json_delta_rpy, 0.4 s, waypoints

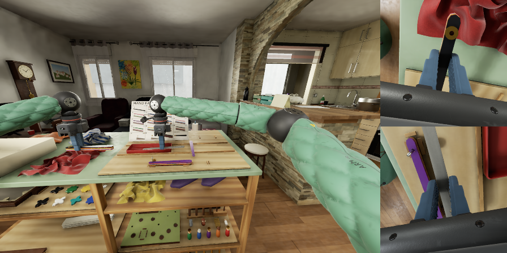R 710 234 95, -1 -1 -100, 98 21 -1, 17. L 619 602 108, 0 0 -100, 98 21 0, 16. Camera 153 19 372, 95 13 -29, 13 -99 0

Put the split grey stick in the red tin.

{"right": {"position": {"x": 95.1, "y": 116.4, "z": -12.5}, "rotation": {"roll": 0.2, "pitch": -0.5, "yaw": -0.1}, "grip": 0.14}, "left": {"position": {"x": -0.1, "y": -0.6, "z": 0.7}, "rotation": {"roll": 0.0, "pitch": -0.1, "yaw": 0.0}, "grip": 0.10}}
